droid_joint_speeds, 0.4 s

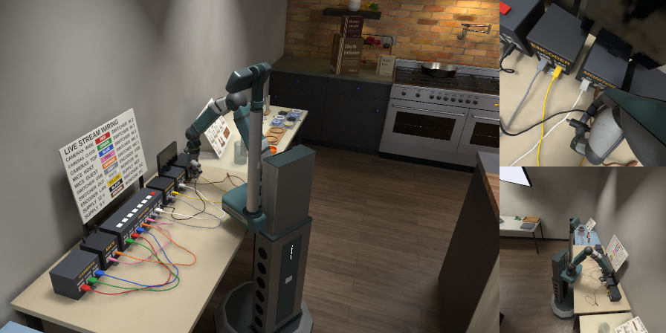R joints -16 22 115 46 4, 425 122 963, -63 -14 -77, 75 16 -64, 1, tips 18 34 106, 19 55 109, 7 45 62. Torso joints 647. Base. Camera -1132 1162 2043, 65 -59 -48, -66 -75 3

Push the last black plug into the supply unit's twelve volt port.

[0.40, -0.02, 0.07, -0.44, 1.18, 1.00, 0.000, 0.000, 0.000, 0.000, 0.000, 0.000, 0.000, 0.000, 0.000, 0.000, 0.000, 0.000, 0.000]
